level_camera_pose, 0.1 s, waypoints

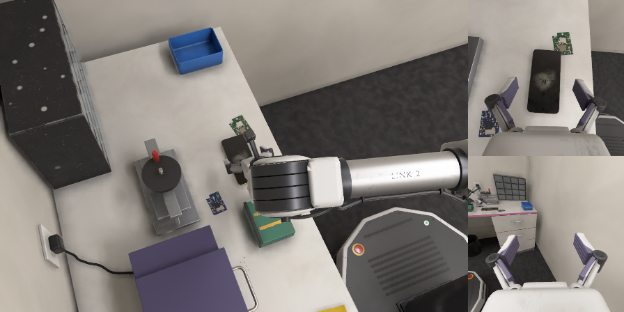R 848 851 1062, -99 7 12, 11 -18 98, 96. L 65 1085 562, -28 71 65, 92 0 39, 96. Camera 1139, 3 89 46, 100 -3 0
R712713516401507512511482598096 L516771391472571565592500539096

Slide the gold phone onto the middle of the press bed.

L517773389
